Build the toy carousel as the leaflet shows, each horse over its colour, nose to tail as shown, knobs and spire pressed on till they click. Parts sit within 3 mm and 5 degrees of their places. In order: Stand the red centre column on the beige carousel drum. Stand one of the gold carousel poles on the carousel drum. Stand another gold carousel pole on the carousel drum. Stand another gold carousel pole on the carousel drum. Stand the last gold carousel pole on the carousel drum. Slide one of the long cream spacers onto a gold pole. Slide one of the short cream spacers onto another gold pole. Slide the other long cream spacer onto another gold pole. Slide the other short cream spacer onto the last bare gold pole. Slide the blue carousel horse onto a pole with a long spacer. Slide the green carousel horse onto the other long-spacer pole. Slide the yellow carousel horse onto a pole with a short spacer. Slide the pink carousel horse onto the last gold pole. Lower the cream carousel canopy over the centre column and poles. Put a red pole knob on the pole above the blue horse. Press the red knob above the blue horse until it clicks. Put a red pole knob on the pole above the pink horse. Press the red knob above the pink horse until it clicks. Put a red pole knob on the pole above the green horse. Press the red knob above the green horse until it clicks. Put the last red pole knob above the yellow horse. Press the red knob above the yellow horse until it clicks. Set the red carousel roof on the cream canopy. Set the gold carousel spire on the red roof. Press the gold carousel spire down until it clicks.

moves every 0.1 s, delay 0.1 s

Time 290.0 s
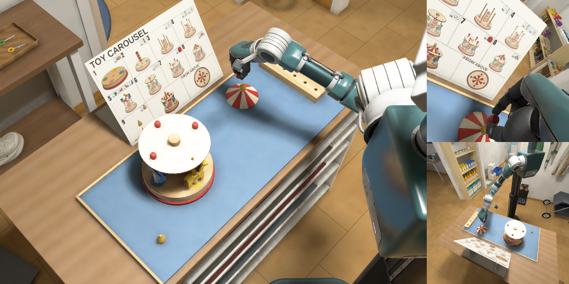C556 R523747478497600502436496577004t515533625i516561626m507544567r490541560l479540554e614720426

R480481454500483500500
R480485453500483500500
R480489452499483500500
R480494451499483500500
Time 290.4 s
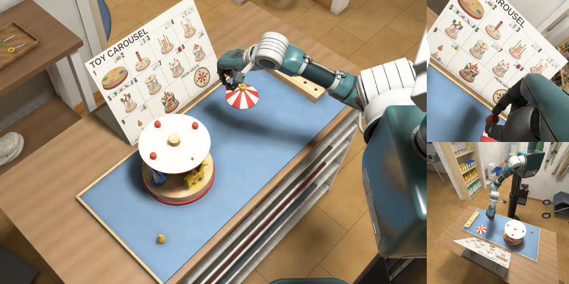C556 R515739458497600502419496558004t516534625i516561626m507544567r490541560l479540554e613719429

R479498451499484500500
R479501450499484500500
R480504450500484500500
R480505451500484500500
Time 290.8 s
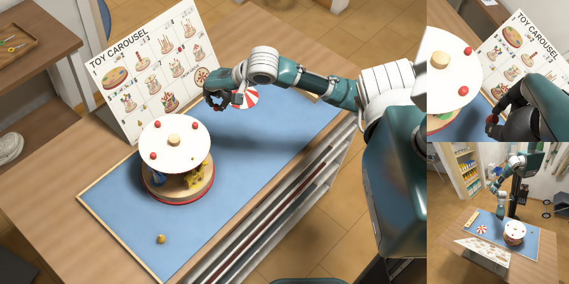C556 R507738440497600500408497540004t516534625i516561626m507544567r490541560l479540554e609720430

R480506451499485501500
R481506453499486501500
R482505457500486500500
R485504465500488500500
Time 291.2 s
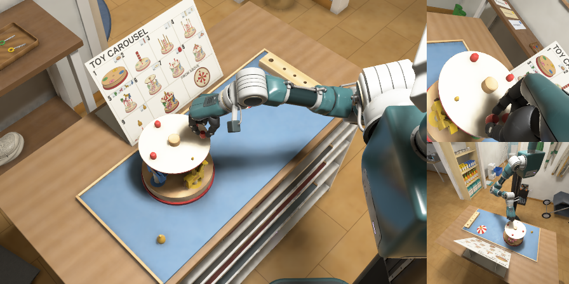C556 R499741419496600500402496518004t516534625i516561626m507544567r490541560l479540554e601722429

R489503473499492500500
R494501482499495500500
hold
hold
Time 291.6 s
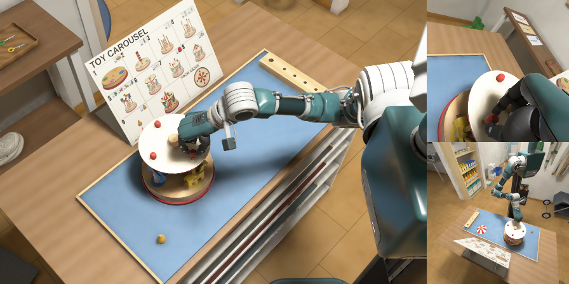C556 R493742407497600499400497504004t516534625i516561626m507544567r490541560l479540554e593724429

Rt500506498i501493498
R501500499
hold
hold
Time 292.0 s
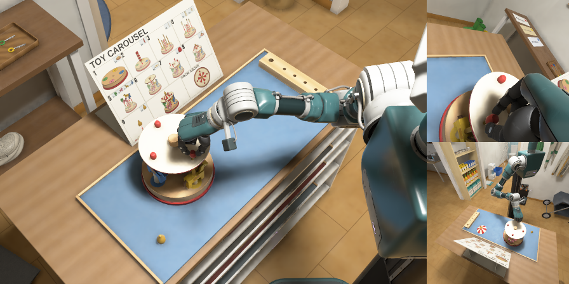C556 R493742407496600499400496504004t516533625i516561626m507544567r490541560l479540554e594724429

R501500498
hold
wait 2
R502501499501500502500
R502501498502500504500
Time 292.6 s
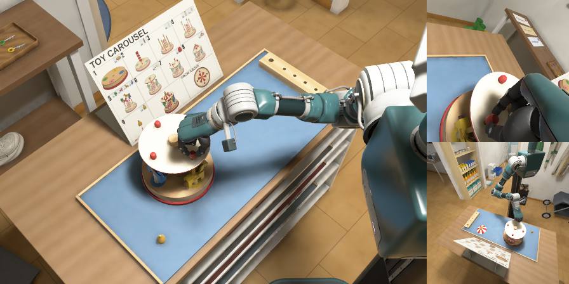C556 R493742407496600499400496505004t516533625i516561626m507544567r490541560l479540554e594724429

R502501498502500504500
R502502498502500504500
R501503499
R501504499
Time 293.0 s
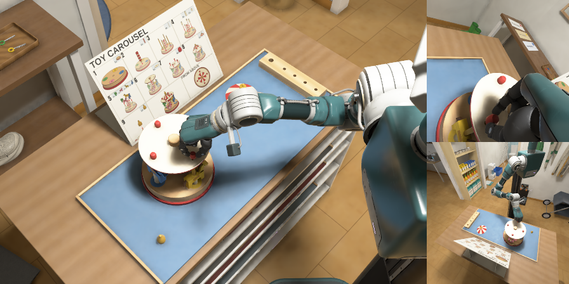C556 R494743406490600502401490505004t516533625i516561626m507544567r490541560l479540554e597724427

R501505499
R501505498
hold
R501500499
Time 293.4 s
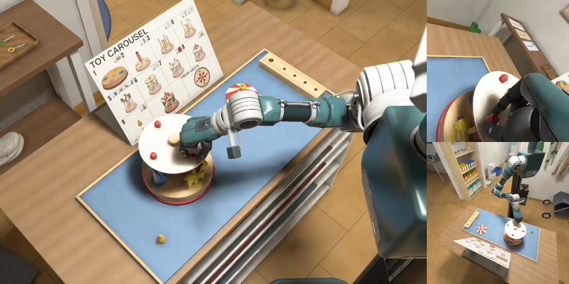C556 R494745406490600502401490505004t516533625i516561626m507544567r490541560l479540554e599725426

hold
hold
hold
hold
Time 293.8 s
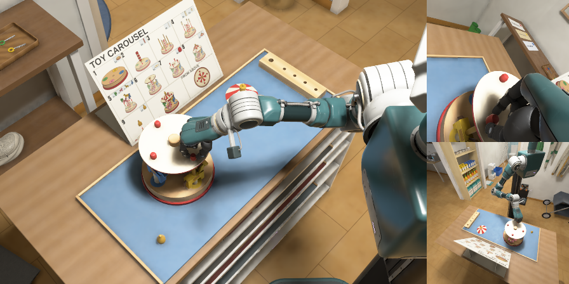C556 R494745406490600502401490505004t516533625i516561626m507544567r490541560l479540554e599725426

hold
R501498499
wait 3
R501500499t500503499i500496499
R501501499t501500500i500499500
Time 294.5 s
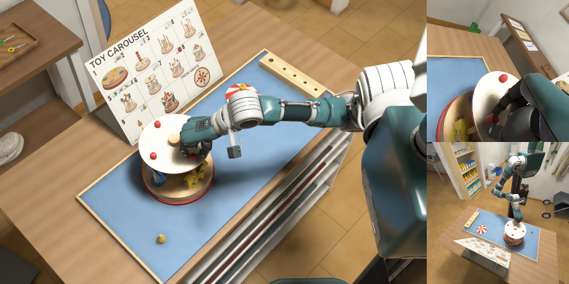C556 R494745407490599502401490505004t516533625i516561626m507544567r490541560l479540554e599725426

Rt500499500i500501500
R501499498t500499500i500502500
R501498498t500498500i500502500
R501496499t500497500i500503500
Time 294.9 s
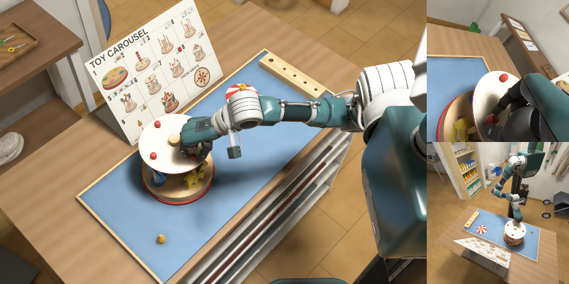C556 R494745407490600502401490505007t516532625i515563626m507544567r490541560l479540554e599725426

R503490499500500499500t500492500i500507500m500500502r500500502l500500502
R507485499500500497500t500488499i500511499m500499504r500499504l500498503
R514489499499500495500t499489499i499510499r500499504
R518496500498500493500m499500504r500500502l501499503
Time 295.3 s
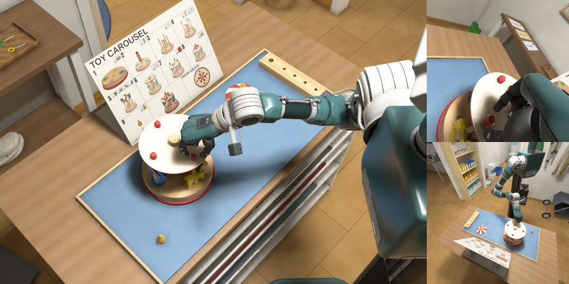C556 R495742406492600502400492504018t516524625i516570626m507544570r490541562l478540556e597724428

R516503499498500494500r500500502
R509506499
R505508499500500499500m500500501
R502508499r500500501l500500501
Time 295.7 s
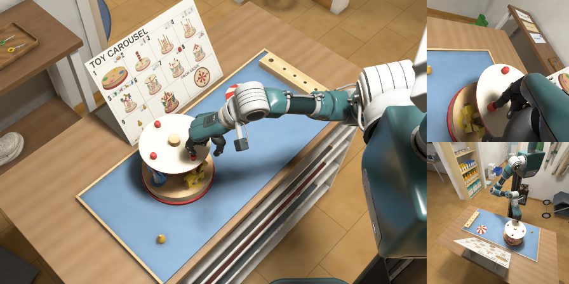C556 R501742407499600499400499504028t515517624i515576625m506543573r490540565l479539559e600722429

R502509499m500500501
R502512499
R502511500i501501501
R501508500
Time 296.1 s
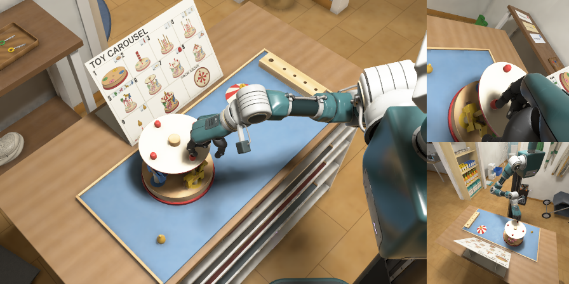C556 R502744406498600500400498504027t515517624i515574624m506543574r490540566l479539560e602722428

R498497499i500503501
R497490498
R497491499i499504500
hold
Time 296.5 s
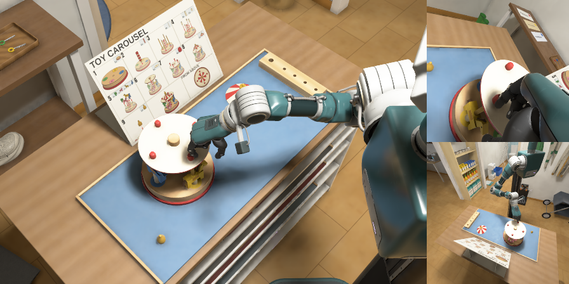C556 R502744407500600499400500504027t515517624i516575626m506543574r490540566l479539560e601723429

hold
R500498499
R500490499
R499484499
